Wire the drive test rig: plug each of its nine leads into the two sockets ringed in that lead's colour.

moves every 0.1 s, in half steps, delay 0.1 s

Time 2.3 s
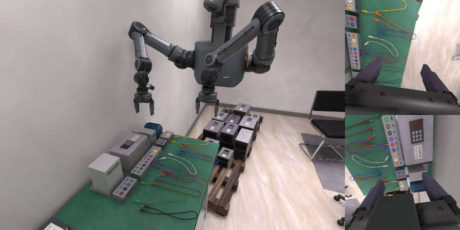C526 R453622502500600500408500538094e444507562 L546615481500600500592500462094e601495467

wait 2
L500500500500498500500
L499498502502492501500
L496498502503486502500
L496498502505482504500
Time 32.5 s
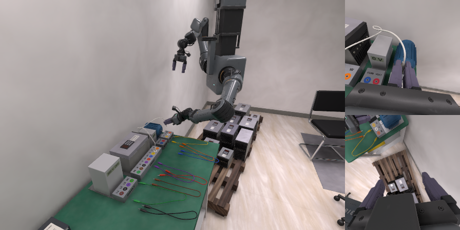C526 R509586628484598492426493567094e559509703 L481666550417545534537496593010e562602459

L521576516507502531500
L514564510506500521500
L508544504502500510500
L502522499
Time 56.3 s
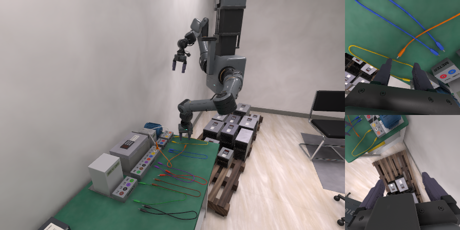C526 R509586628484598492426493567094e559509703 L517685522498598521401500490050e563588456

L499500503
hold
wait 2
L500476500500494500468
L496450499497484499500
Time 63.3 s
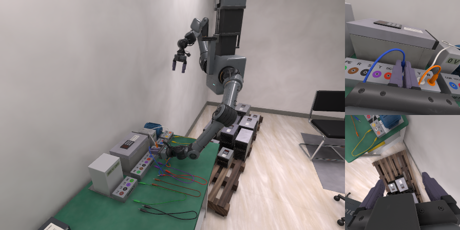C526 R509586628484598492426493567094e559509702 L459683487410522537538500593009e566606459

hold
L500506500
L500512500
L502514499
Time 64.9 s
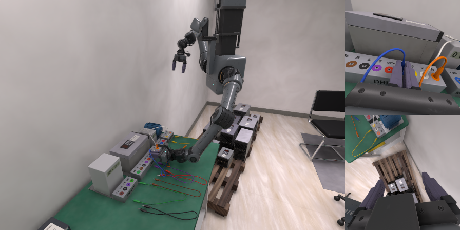C526 R509586628483598492426493567094e559509703 L459689487409522537538501593009e565612462

L507516502501500496500
L504510501501500497500
L504508501
hold
hold
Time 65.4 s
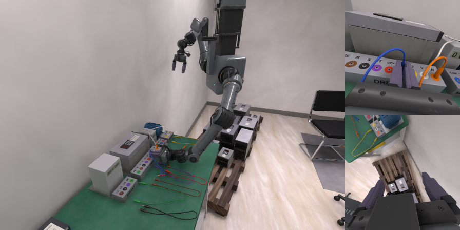C526 R509586628483598492426493567094e559509703 L459689487410522537538500593009e565612462

L502504499
L502500499500500500510
hold
hold
hold
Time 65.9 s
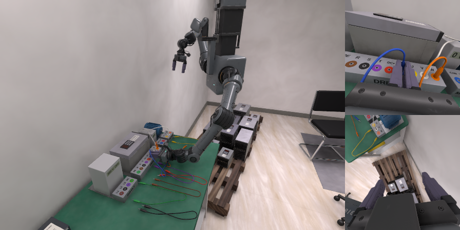C526 R509586628484598492426493567094e559509703 L459689487410522537538500593012e565612462

hold
hold
L502494499
L513474495
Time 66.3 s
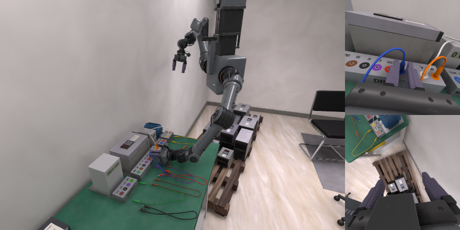C526 R509586628484598492426493567094e559509703 L459689487410522537538500593019e565612462

L529452485503498497500
L542428476512496485500
L552410479521494475505
L562420501531490457500
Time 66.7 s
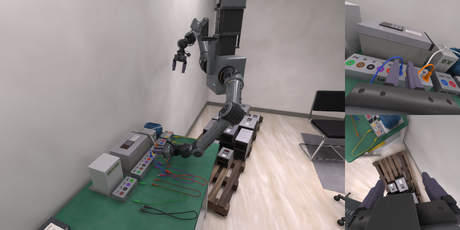C526 R509586628484598492426493567094e559509703 L466676484410526536535492593019e573602455

L571442532538484440500
L578464557539478431500
L583484570535474426500
L585496576530472425500
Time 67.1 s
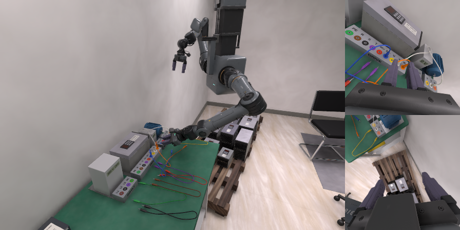C526 R509587628484598492426493567094e559509703 L484665493426558534504453588024e597584449

L584502580524468425500
L584512580518462426500
L584520578513460425500e418490502
L580536573506458423500e380486509
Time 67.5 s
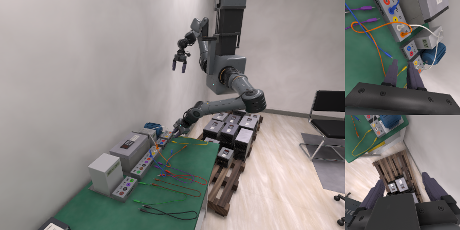C526 R509587628484598492426493567094e559509702 L503667511458586530454452574024e590582449

L573552565498460424500
L557570552492470431500
L541582538488478438500
L525572523488488455500
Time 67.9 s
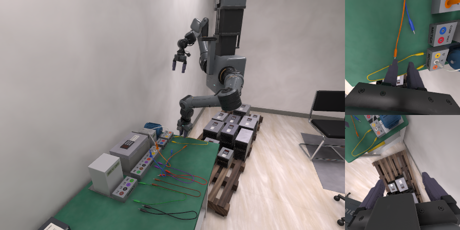C526 R509586628483598492426493567094e559509702 L516681522500598520421488560024e560583457

L512554510492496473500
L505528502497500486500
L500508500
hold
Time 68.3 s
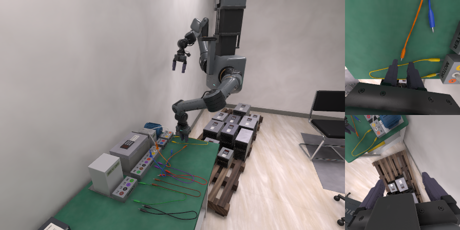C526 R509586628484598492426493567094e559509702 L517688523513598517419500559024e551586462

hold
L499514498501502502500
L499528496501504502500
L499538496500504500500
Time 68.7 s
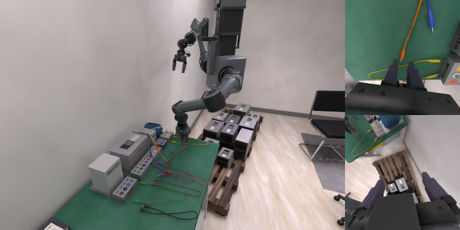C526 R509586628484598492426493567094e559509703 L517691523512598517420500560024e550588462

L497544497500504500500e485514512
L499546498
L498540501
L500530500
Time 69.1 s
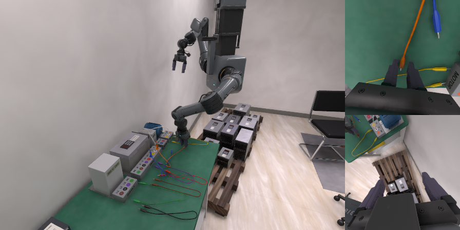C526 R509586628484598492426493567094e559509702 L517701523513598516421500562024e548592464

L500520500
hold
L500502500
L500500500500500500475
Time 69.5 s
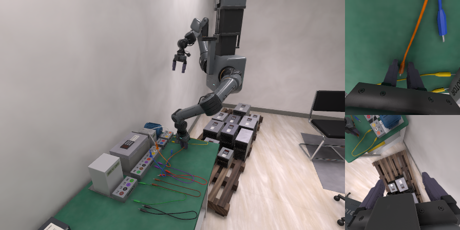C526 R509586628484598492426493567094e559509703 L517703523513598517421500562024e548593465

hold
hold
hold
hold
hold
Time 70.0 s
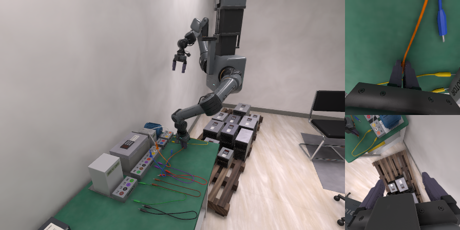C526 R509586628484598492426493567094e559509703 L517703523513598516421500562010e547593465

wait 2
L495478493499504504500
L488452483501506508500
L475430473501510515500
L466414470500516519500
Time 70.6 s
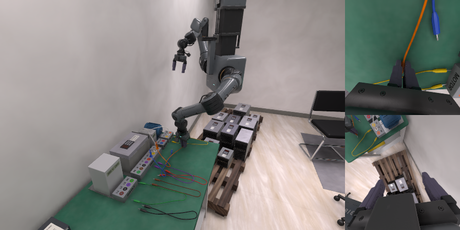C526 R509586628484598492426493567094e559509703 L515696520509598517423496564010e552588461

L454406468500520523500
L445402465501524527500
Re502500499 L438404465500526530500e542456481
L435406466497526533500
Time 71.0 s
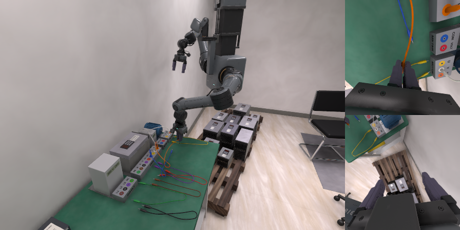C526 R509586628484598492426493567094e559509703 L504676513492598517437482576010e562578456

L429410468495528534500
L430414470493528534500
L433422473493524532500
L441434477493520528500
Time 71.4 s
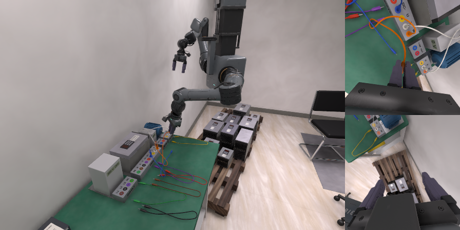C526 R509586628484598492426493567094e560509703 L489656506471594517460472588010e569574453

L456452484495516521500
L468468488495512515500
L485484493496506508500
hold
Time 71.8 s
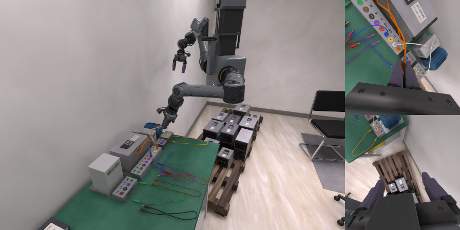C526 R509586628484598492426493567094e559509702 L481647503461590517474471592010e570572453

hold
hold
hold
L498476507501502504500
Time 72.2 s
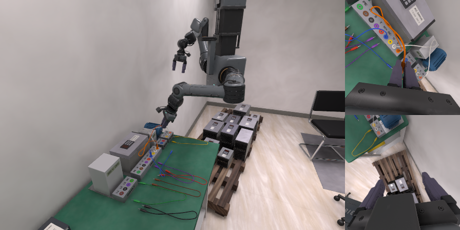C526 R509586628484598492426493567094e559509702 L480646502460590517475472592010e571572453

L496452518501504508500e508480499
L491448546500510517500e503482501
L484460578499518526500
L480482603498522535500
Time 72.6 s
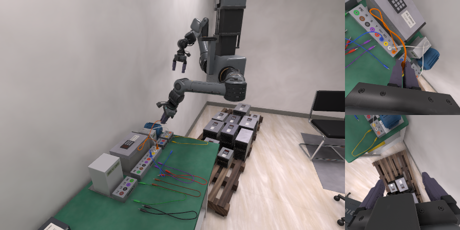C526 R509587628484598492426493567094e560509702 L479637510452586519483470594010e571570453

L478502614499524543500
L486522615498526547500
L498536611496524548500e476548504
L509544590495520544500e486554507
